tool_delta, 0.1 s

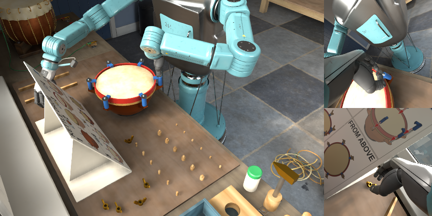R -451 737 864, 0 100 0, -50 0 -87, 26, tips 15 26 124, 23 68 125, 6 67 125. L -16 625 904, 0 100 1, 0 1 -100, 7, tips 18 -30 107, 18 -60 108, 6 -45 65. Base. Camera 790, -1 67 75, 100 1 0

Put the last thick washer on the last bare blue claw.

R500500500500500500501t500500500i500500500m500500500 L501500502498503500493t500497498i501504498m500500500 B500500500
